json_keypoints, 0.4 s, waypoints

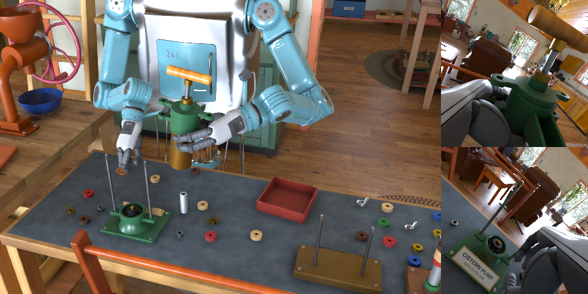R 448 -45 129, 6 2 -100, 100 2 6, 13, tips 17 27 106, 17 67 107, 6 43 74. L 554 163 332, 5 -95 -30, -100 -6 4, 46, tips 15 -17 124, 23 -77 125, 5 -79 125. Base. Camera 1319 492 788, -82 -26 -51, -30 95 0
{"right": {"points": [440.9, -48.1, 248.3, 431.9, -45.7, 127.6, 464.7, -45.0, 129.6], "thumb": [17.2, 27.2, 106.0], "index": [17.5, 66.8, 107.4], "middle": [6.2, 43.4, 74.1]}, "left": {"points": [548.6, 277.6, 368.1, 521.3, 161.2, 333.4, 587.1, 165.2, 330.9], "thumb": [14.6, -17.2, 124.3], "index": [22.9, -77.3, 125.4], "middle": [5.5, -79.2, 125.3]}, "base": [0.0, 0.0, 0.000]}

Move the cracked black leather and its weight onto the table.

{"right": {"points": [496.0, -14.4, 230.6, 480.6, -14.6, 110.5, 513.7, -14.3, 110.8], "thumb": [17.2, 26.9, 106.2], "index": [17.4, 67.0, 107.5], "middle": [5.9, 43.4, 74.9]}, "left": {"points": [547.5, 277.7, 371.2, 527.6, 161.8, 336.2, 578.6, 164.9, 334.4], "thumb": [23.4, -58.2, 109.4], "index": [21.5, -54.7, 120.2], "middle": [5.5, -58.5, 119.1]}, "base": [0.1, 0.0, 0.000]}
